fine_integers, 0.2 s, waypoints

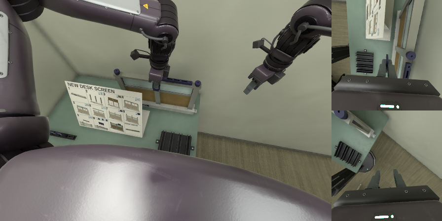R 508 -271 357, 0 -1 -100, 65 -76 0, 38. L 484 126 320, -1 13 -99, 100 0 -1, 5. Base. Camera 121 12 771, 47 9 -88, 19 -98 0
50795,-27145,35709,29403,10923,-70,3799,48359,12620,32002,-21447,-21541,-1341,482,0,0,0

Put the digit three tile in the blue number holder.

50796,-27155,35712,29398,10923,-69,3799,52927,9358,33466,-21463,-21393,-1563,0,7,11,-2
